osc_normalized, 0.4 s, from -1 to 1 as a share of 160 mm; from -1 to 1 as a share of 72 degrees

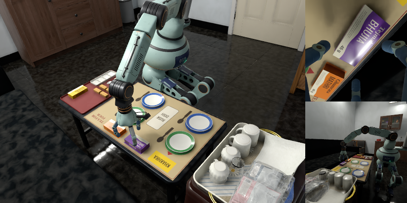R 197 -624 490, 1 -1 -100, 8 -100 1, 96, tips 0 -56 147, 48 28 147, -48 27 146. Base. Camera 798 -1058 1240, -56 56 -62, 75 66 -8

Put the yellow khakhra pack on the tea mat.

[-0.637, 0.097, 0.087, -0.004, 0.004, 0.217, -0.35, 0.000, 0.000, 0.000, 0.000, 0.000, 0.000, 0.000, 0.000, 0.000, 0.000, 0.000, 0.000]
